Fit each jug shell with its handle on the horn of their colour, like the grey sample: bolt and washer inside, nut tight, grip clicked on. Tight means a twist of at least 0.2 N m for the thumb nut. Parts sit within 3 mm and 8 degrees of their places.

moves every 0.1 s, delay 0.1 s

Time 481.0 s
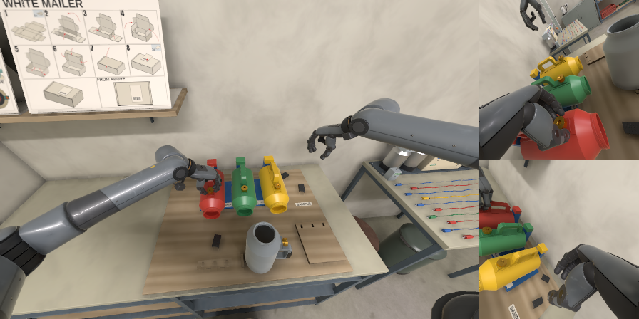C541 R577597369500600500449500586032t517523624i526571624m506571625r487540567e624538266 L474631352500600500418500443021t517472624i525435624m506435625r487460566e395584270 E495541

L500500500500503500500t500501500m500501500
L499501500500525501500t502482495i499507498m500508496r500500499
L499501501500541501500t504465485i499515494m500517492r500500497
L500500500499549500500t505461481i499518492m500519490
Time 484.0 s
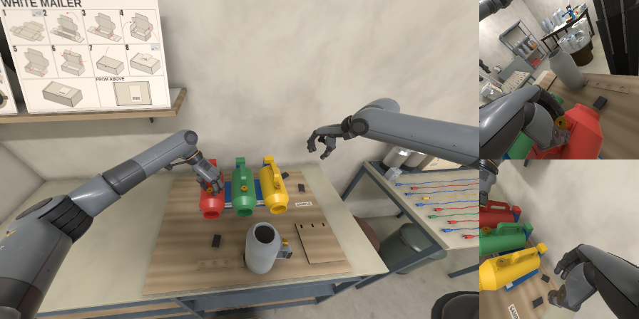C541 R577597369500600500449500586032t517523624i526571624m506571625r487540567e624538266 L474631352499600500402499522028t517475624i526431625m506431625r487460564e405580282 E495541

L501500499501446500500t500495500i500504500m500505500r500500502
L502500499501447500500i500505500m500506500e481513470
L502499500501458499500t500495500m500506500
L501498500501486498500t500497499i500501500m500502499
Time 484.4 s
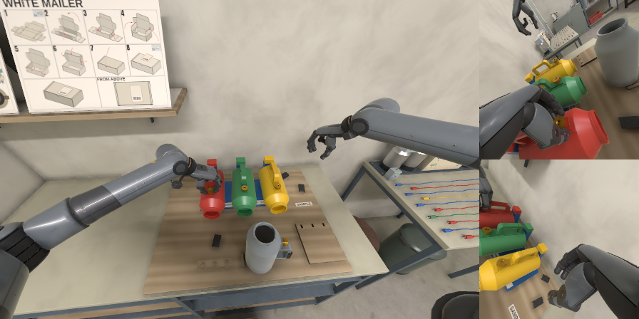C541 R577598369500600500449500586032t517523624i526571624m506571625r487540567e624538266 L474631352499600500415499447021t517472624i525435625m506434625r487460566e396585270 E495541

L500500500500516499500t502480493i499508497m500509495r500500498
L499501501500537500500t504467486i499515495m500516492r500500497e510493518
L500500501500548500500t504466485i499516494m500517492
L501499501500553500500t503466484i499517494m500519491r500500497
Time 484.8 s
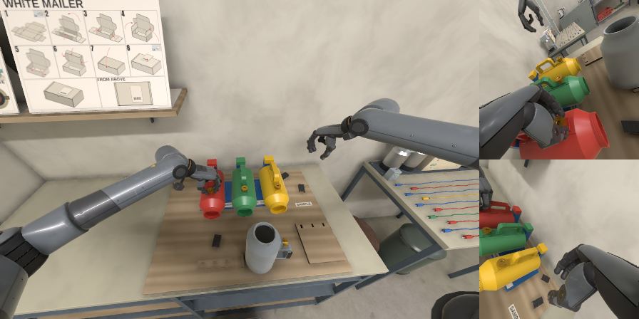C541 R577597369500600500449500586032t517523624i526571624m506571625r487540567e624538266 L474631352500600500404500473016t518468623i525437624m506435624r487460564e399582276 E495541

L501499501500555500500r500500497
L502499500500556500500t503468485i499516494
L502499500499553500500t501477491i499510496m500513494e543484534
L502498500499543500500t500493498i500503499m500504499r500500501
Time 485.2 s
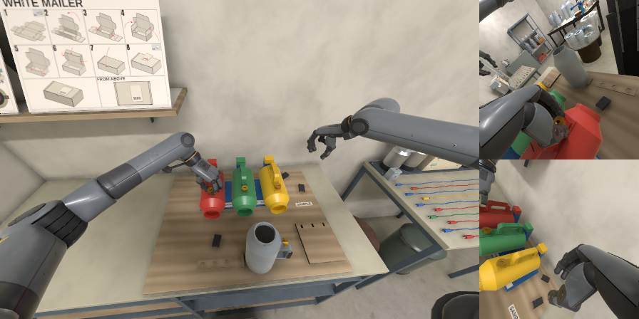C541 R577597369500600500449500586032t517523624i526571624m506571625r487540567e624538266 L474631352500600501414499550015t518468623i525437624m506435624r487460561e415578290 E495541

L502498500499527500500t500501500i500499500m500499500
L502499499500504500500t500501500i500499500m500499500
L501499498500482500500t500501500i500498500m500498500r500500501
L499500498500463500500t500501500i500498500m500497500e467507480
